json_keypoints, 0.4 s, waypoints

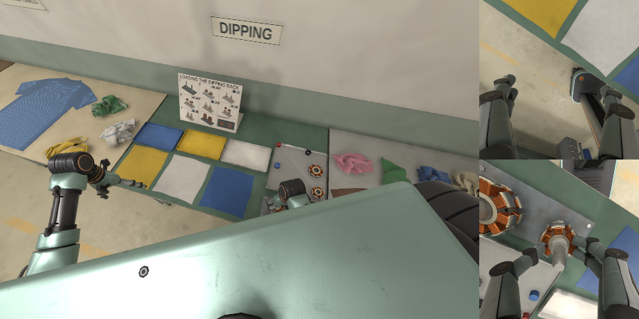R 246 -235 100, 0 0 -100, -1 100 0, 42, tips 0 -31 145, 12 29 146, -12 29 146. L 430 402 233, 0 0 -100, 0 -100 0, 126, tips 0 75 145, 12 -74 147, -12 -74 147. Base. Camera 115 -14 875, 47 -11 -88, -23 -97 0
{"right": {"points": [245.9, -235.2, 220.4, 245.9, -266.1, 100.4, 245.4, -203.8, 100.4], "thumb": [0.0, -30.5, 145.4], "index": [11.5, 28.8, 146.3], "middle": [-11.5, 29.0, 146.3]}, "left": {"points": [429.9, 402.0, 352.9, 429.6, 329.0, 232.9, 429.6, 475.1, 232.9], "thumb": [0.0, 75.1, 145.5], "index": [11.5, -74.1, 146.5], "middle": [-11.5, -74.1, 146.5]}, "base": [0.0, 0.0, 0.000]}

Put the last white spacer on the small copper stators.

{"right": {"points": [245.3, -236.5, 240.4, 245.4, -267.4, 120.3, 244.9, -205.2, 120.4], "thumb": [0.0, -30.8, 145.0], "index": [11.5, 29.1, 146.2], "middle": [-11.5, 29.5, 146.0]}, "left": {"points": [430.0, 401.9, 352.8, 429.7, 328.9, 232.8, 429.7, 475.0, 232.9]}, "base": [0.0, 0.1, 0.000]}
